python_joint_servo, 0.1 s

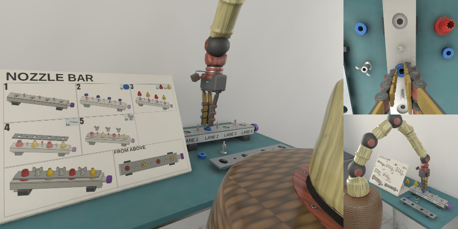R joints 16 28 17 102 0 33 69, 572 -152 97, 0 -1 -100, 100 10 0, 13. Torso joints 278. Base. Camera 0 247 289, 89 -37 -25, -37 -93 6
arm.servo_j([0.273, 0.486, 0.290, 1.772, -0.006, 0.584, 1.207])
arm.gripper.move(0.013)
torso.move(0.278)
base.move(0.000, 0.000, 0.000)

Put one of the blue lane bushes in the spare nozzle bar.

arm.servo_j([0.274, 0.495, 0.294, 1.769, -0.006, 0.575, 1.206])
